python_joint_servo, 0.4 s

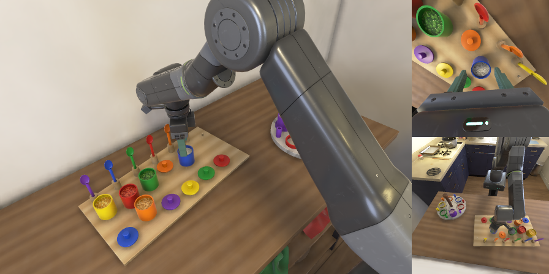R joints -13 55 61 0 63 132, 685 80 86, 0 0 -100, 88 -47 0, 65. Torso joints 503. Base. Camera 99 313 631, 68 -36 -64, -52 -85 -7
arm.servo_j([-0.232, 0.969, 1.071, -0.003, 1.100, 2.297])
arm.gripper.move(0.065)
torso.move(0.503)
base.move(0.000, 0.000, 0.000)

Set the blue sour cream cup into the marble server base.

arm.servo_j([-0.228, 0.968, 1.075, -0.003, 1.097, 2.293])
